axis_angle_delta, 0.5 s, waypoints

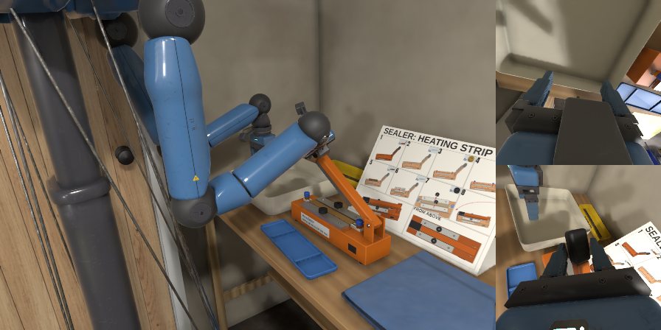R 498 -112 1032, 59 63 -50, 80 -35 49, 44. L 477 134 913, 0 0 -100, 0 -100 0, 94. Base. Camera -166 -844 1347, 48 81 -34, 84 -53 -8

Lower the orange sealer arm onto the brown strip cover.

right position: 0.4 3.8 -9.3; rotation: -1.00 0.08 0.00 21.1; gripper: 4.0
left position: 0.1 0.0 -0.1
base: 0.0 0.0 0.0
